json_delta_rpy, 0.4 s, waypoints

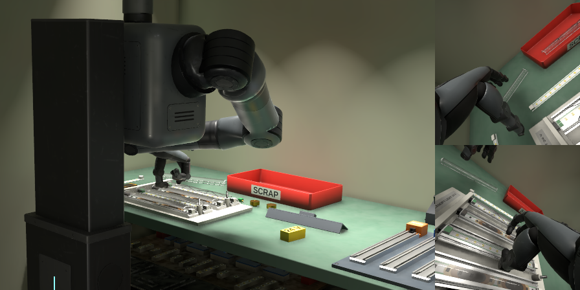R 360 192 920, 8 -2 -100, 98 -19 8, 20, tips 17 21 108, 26 72 110, 6 43 74, -13 40 66. L 540 362 986, 1 -1 -100, -99 11 -1, 96, tips 17 13 122, 29 -106 123, 6 -107 125, -18 -107 121. Base. Camera -889 -1035 1331, 75 64 -16, 65 -76 2

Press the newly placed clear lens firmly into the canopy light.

{"right": {"position": {"x": -15.5, "y": 1.1, "z": 2.6}, "rotation": {"roll": -0.9, "pitch": 4.1, "yaw": -5.6}, "thumb": {"thumb_x": -0.2, "thumb_y": -0.4, "thumb_z": 0.4}, "index": {"index_x": -0.1, "index_y": 0.1, "index_z": 0.0}, "middle": {"middle_x": 0.0, "middle_y": 0.1, "middle_z": -0.1}, "ring": {"ring_x": 0.0, "ring_y": 0.0, "ring_z": 0.1}}, "left": {"position": {"x": 0.0, "y": 0.2, "z": -0.2}, "thumb": {"thumb_x": 0.0, "thumb_y": -0.1, "thumb_z": 0.0}, "middle": {"middle_x": 0.0, "middle_y": 0.3, "middle_z": 0.1}}, "base": {"forward": -0.1, "left": 0.0, "turn_left": 0.0}}
